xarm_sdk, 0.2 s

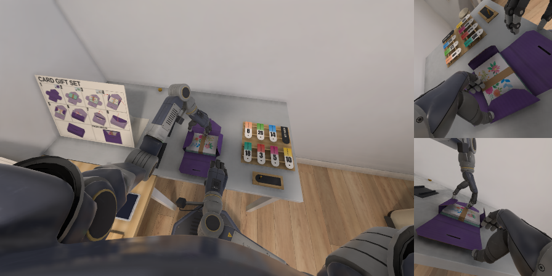R 315 37 41, 52 18 -83, 85 -17 50, 60, tips 15 10 124, 20 85 125, 4 84 126, -12 86 121, -27 87 109. L 513 133 42, -1 23 -97, -2 97 23, 61, tips 15 -9 124, 21 -85 126, 4 -84 125, -12 -86 122, -27 -87 109. Base. Head 10 57. Camera 100 13 644, 53 9 -84, 17 -98 0
right.set_servo_cartesian([315.0, 36.9, 41.1, 149.3, -14.0, 86.8])
right.set_gripper_position(530)
right.move_thumb(14.7, 9.6, 124.3)
right.move_index(20.4, 84.6, 124.9)
right.move_middle(3.7, 84.3, 125.5)
right.move_ring(-12.2, 85.8, 121.2)
right.move_little(-27.3, 87.3, 109.5)
left.set_servo_cartesian([513.2, 133.3, 41.7, 166.5, 0.0, -178.6])
left.set_gripper_position(537)
left.move_thumb(14.8, -9.0, 124.4)
left.move_index(21.1, -84.7, 125.6)
left.move_middle(4.0, -84.5, 125.3)
left.move_ring(-12.4, -85.6, 121.6)
left.move_little(-27.4, -87.1, 109.2)
base.move(0.0, 0.0, 0.0)
head.move(10.0, 57.1)

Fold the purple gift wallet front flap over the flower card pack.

right.set_servo_cartesian([320.0, 30.9, 36.6, 149.2, -13.5, 81.8])
right.set_gripper_position(532)
right.move_thumb(14.9, 9.3, 124.4)
right.move_index(20.4, 84.4, 124.9)
right.move_middle(3.5, 84.5, 125.5)
right.move_ring(-12.2, 85.7, 121.2)
right.move_little(-27.2, 87.5, 109.7)
left.set_servo_cartesian([512.3, 133.6, 37.3, 166.1, -0.2, -178.6])
left.set_gripper_position(554)
left.move_thumb(14.8, -9.6, 124.4)
left.move_index(20.9, -89.9, 125.7)
left.move_middle(4.1, -85.1, 125.3)
left.move_ring(-12.5, -86.3, 121.6)
left.move_little(-27.4, -87.3, 109.0)
